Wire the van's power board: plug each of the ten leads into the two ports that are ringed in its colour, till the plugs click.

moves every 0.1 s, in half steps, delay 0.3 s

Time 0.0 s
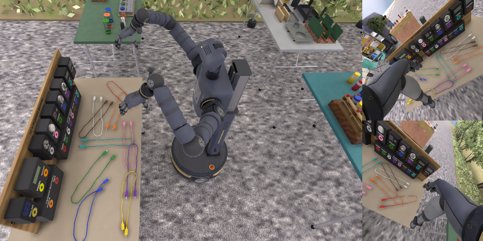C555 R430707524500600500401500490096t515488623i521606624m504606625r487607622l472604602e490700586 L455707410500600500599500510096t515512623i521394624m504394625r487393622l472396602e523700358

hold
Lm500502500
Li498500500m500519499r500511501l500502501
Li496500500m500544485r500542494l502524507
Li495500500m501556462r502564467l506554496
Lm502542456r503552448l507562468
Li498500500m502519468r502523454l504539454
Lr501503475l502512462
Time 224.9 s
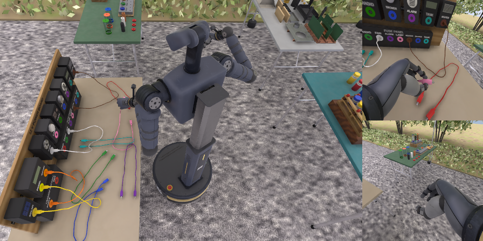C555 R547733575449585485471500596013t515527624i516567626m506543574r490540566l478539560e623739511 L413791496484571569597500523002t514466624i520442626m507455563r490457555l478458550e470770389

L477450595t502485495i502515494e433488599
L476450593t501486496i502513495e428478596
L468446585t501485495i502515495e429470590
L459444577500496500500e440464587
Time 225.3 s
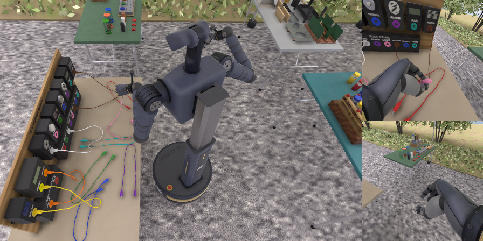C555 R546733575449585485471500596013t515527624i516567626m506543574r490540566l478539560e623739511 L409782517484571569597500523003t516467624i516442626m507455563r490457555l478458550e456772410

L459450552500484498500t501486496i502514495e453464577
L459460525499470496500t502485495i503515494e464466563
L464474498499464494500t501487496i502514495e473472545
L466482480499464494500e487482530
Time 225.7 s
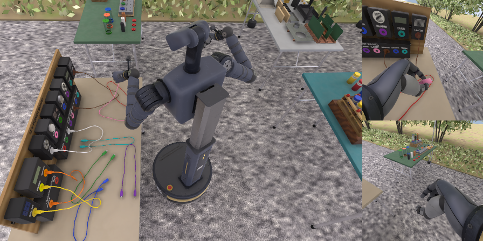C555 R546733575449585485471500596013t515527624i516567626m506543574r490540566l478539560e623739511 L401770534482571568597500526003t516466624i516442626m507455563r490457555l478458550e441767430

L469492466499464496500e500494518
L471496458501462496500e507498514
L470502452501462494500
L471506448501464494500t501485495i503515494
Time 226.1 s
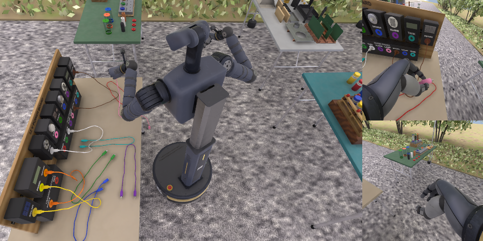C555 R547733575449585485471500596013t515527624i516567626m506543574r490540566l478539560e623739511 L393765533469572562587496549003t516467624i516442626m507455563r490457555l478458550e435761441

L470510444501464496500t501487496i503514495
L471514440501464496500i502514495
L472516438501464494500
L472518436501464494500e499504487
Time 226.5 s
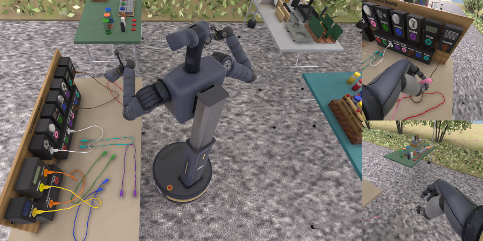C555 R547733575449585485471500596013t515527624i516567626m506543574r490540566l478539560e623739511 L387766522456573552570492571003t517467624i516442626m507455563r490457555l478458550e437761442

L472522436501464496500e503506486
L471524433503466497500e511510488
L469526433503466497500
L469528433503466497500
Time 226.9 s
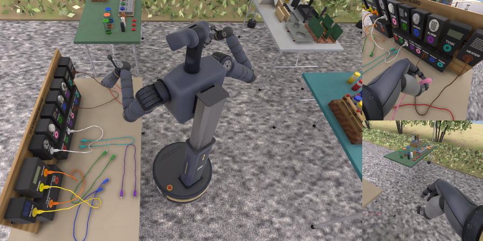C555 R547733575449585485471500596013t515527624i516567626m506543574r490540566l478539560e623739511 L380770508446574540549489586003t517467624i516442626m507455563r490457555l478458550e438762440

L467530432503466497500
L467534432503466497500
L464536434503466497500
L462538435503466497500
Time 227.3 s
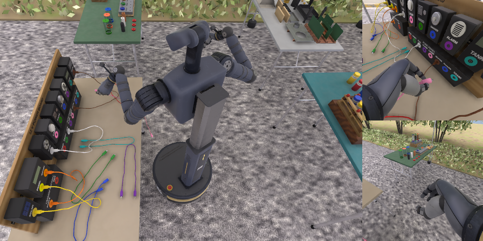C555 R547733575449585485471500596013t515527624i516567626m506543574r490540566l478539560e623739511 L374775493440575527526486596003t517467624i516442626m507455563r490457555l478458550e440764437

L460540435504468499500e489498487
L458542436504468499500e484496488
L452546441504470499500
L447546446503472497500
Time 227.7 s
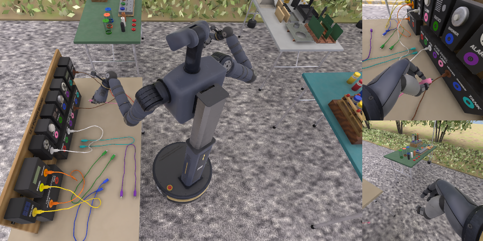C555 R547733575449585485471500596013t515527624i516567626m506543574r490540566l478539560e623739511 L366784478436576514501483599003t517467624i516442626m507455563r490457555l478458550e440765435

L443542456502480499500t500485495i503515495
L440536465t500482494i503517493e483488510
L450528476500498500500t501479493i504520492e487490513
L462516489t503477491i504523490
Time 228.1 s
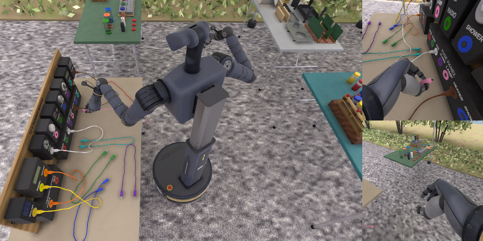C555 R547733575449585485471500596013t515527624i516567626m506543574r490540566l478539560e623739511 L356793466436576502480481596003t516467624i516442626m507455563r490457555l478458550e437764433

L477506494t503474489i503525488
L488500499t504482493i499519492m500500499
L496500499t504487496i501513495
Lt505487496
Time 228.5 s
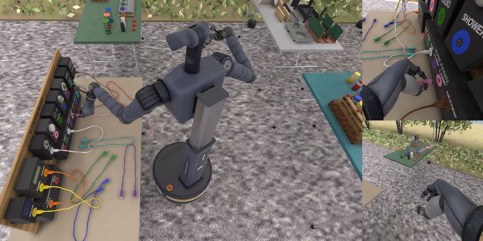C555 R546733575449585485471500596013t515527624i516567626m506543574r490540566l478539560e623739511 L346798461435576501478480595002t514465624i518443626m507455563r490457555l478458550e433761436

Li502512496
hold
hold
hold
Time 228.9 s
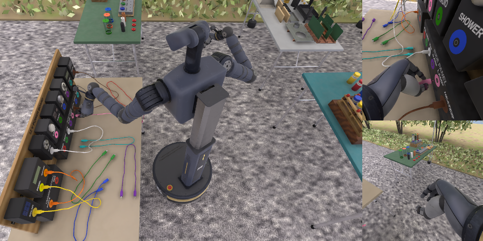C555 R547733575449585485471500596013t515527624i516567626m506543574r490540566l478539560e623739511 L345799461435576501478480596003t515466624i516443626m507455562r490457555l478458550e432760436

hold
hold
hold
hold
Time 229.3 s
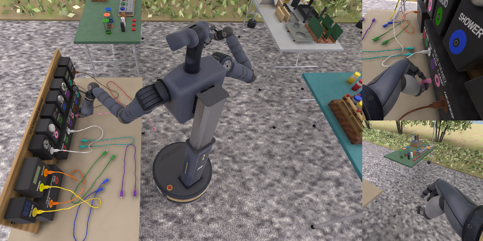C555 R546733575449585485471500596013t515527624i516567626m506543574r490540566l478539560e623739511 L345799461435576501478480596003t516466624i516442626m507455562r490457555l478458550e432760436

hold
hold
hold
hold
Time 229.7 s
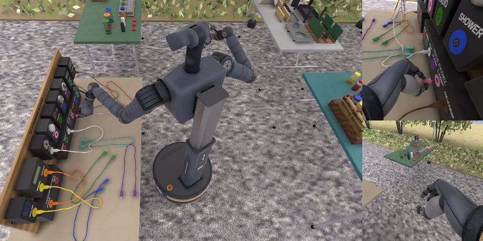C555 R547733575449585485471500596013t515527624i516567626m506543574r490540566l478539560e623739511 L345799461435576501478480596003t516466624i516442626m507455562r490457555l478458550e432760436

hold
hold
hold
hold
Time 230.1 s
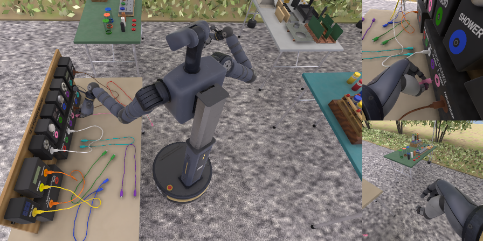C555 R547733575449585485471500596013t515527624i516567626m506543574r490540566l478539560e623739511 L345799461435576501478480596003t516466624i516442626m507455562r490457555l478458550e432760436

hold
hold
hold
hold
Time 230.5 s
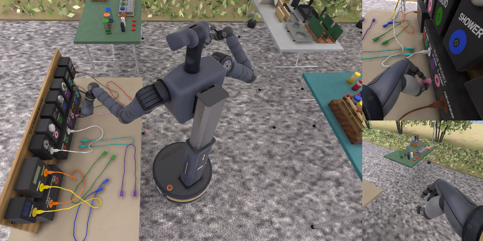C555 R547733575449585485471500596013t515527624i516567626m506543574r490540566l478539560e623739511 L345799461435576501478480596003t516466624i516442626m507455562r490457555l478458550e432760436

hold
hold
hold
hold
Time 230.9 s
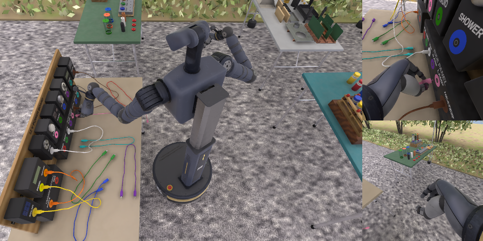C555 R547733575449585485471500596013t515527624i516567626m506543574r490540566l478539560e623739511 L345799461435576501478480596003t516466624i516442626m507455562r490457555l478458550e432760436

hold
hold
Lt500487496i502513495
hold
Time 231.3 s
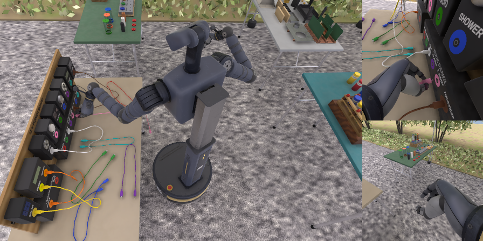C555 R547733575449585485471500596013t515527624i516567626m506543574r490540566l478539560e623739511 L345799461435576501478480596003t516466624i516442626m507455562r490457555l478458550e432760436

hold
hold
hold
Lt502486496
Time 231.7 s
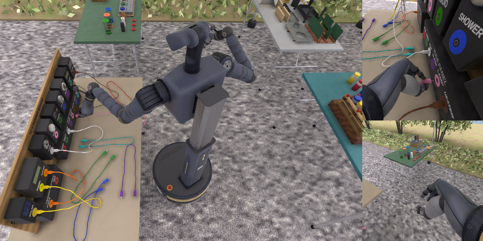C555 R547733575449585485471500596013t515527624i516567626m506543574r490540566l478539560e623739511 L345799461435576501478480596003t515466624i516443626m507455562r490457555l478458550e432760436

hold
hold
hold
hold
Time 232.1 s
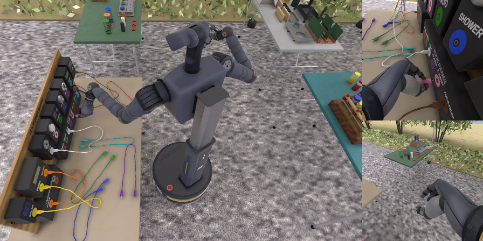C555 R547733575449585485471500596013t515527624i516567626m506543574r490540566l478539560e623739511 L345799461435576501478480596003t515466624i516443626m507455562r490457555l478458550e432760436

hold
hold
hold
hold
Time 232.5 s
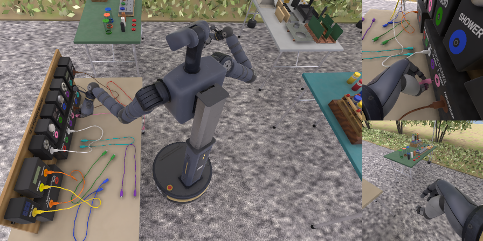C555 R547733575449585485471500596013t515527624i516567626m506543574r490540566l478539560e623739511 L345799461435576501478480596003t515466624i516443626m507455562r490457555l478458550e432760436

hold
hold
hold
hold
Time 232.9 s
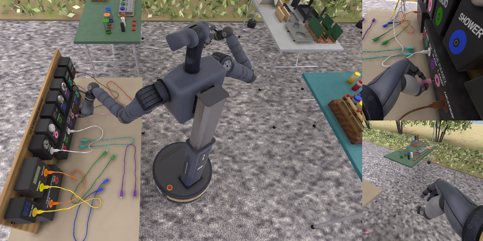C555 R547733575449585485471500596013t515527624i516567626m506543574r490540566l478539560e623739511 L345799461435576501478480596003t515466624i516443626m507455562r490457555l478458550e432760436

hold
hold
hold
Lt503486495i502512496
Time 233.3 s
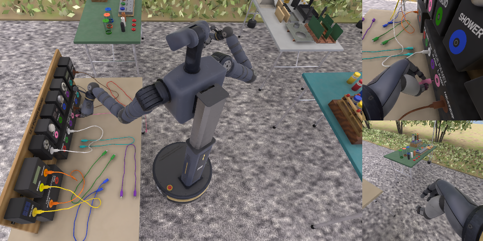C555 R547733575449585485471500596013t515527624i516567626m506543574r490540566l478539560e623739511 L345799461435576501478480596003t515466624i516443626m507455562r490457555l478458550e432760436

hold
hold
hold
hold
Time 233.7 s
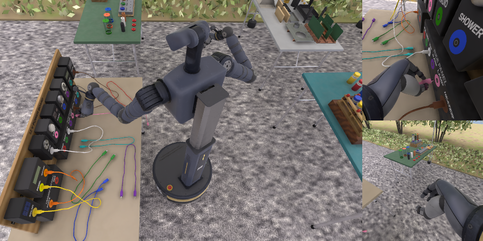C555 R547733575449585485471500596013t515527624i516567626m506543574r490540566l478539560e623739511 L345799461435576501478480596003t516466624i516442626m507455562r490457555l478458550e432760436

L494500499500504500500
L489500495500508502500
L487500495
L486500497
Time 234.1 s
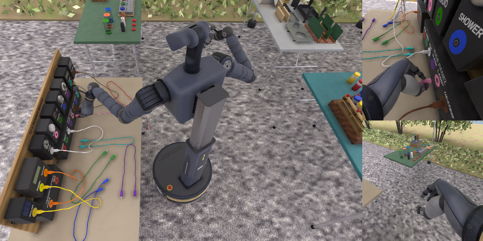C555 R547733575449585485471500596013t515527624i516567626m506543574r490540566l478539560e623739511 L345799461435576501478480596002t516466624i516442626m507455562r490457555l478458550e432760436

L485498501
L487500501500498500500
Lt502486495i503515494
L492498500502498500500t503483494i503518493
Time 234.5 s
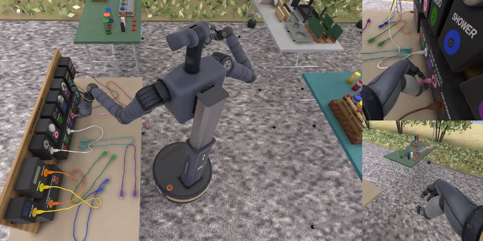C555 R547733575449585485471500596013t515527624i516567626m506543574r490540566l478539560e623739511 L342798460435576503481480596002t516466624i516442626m507455562r490457555l478458550e431760435

Lt503481493i504521492
Lt504478491i504523490
Lt504475490i504525488
L498500501t504477491i500524489
